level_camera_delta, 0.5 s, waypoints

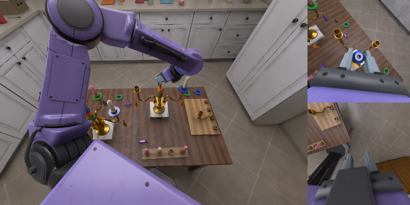R 541 339 170, 0 100 0, 100 0 -10, 35. L 36 414 452, -46 77 45, 70 0 72, 34. Base. Head 29 54. Camera 746, 0 81 58, 100 0 0

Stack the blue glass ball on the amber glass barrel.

R500500500 L498513500500500500490 B500500500 E499500
